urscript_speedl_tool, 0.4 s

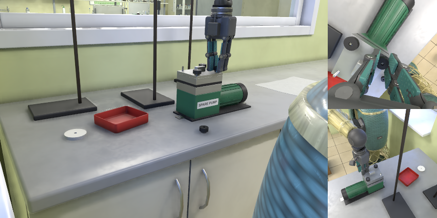R 172 152 885, 1 100 1, 78 0 -62, 21. Camera 320, 1 32 95, 100 -2 0

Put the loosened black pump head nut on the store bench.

speedl(in_tool([0.002, 0.001, 0.000, 0.01, 0.00, -2.17]), a=5)
rq_move(254)
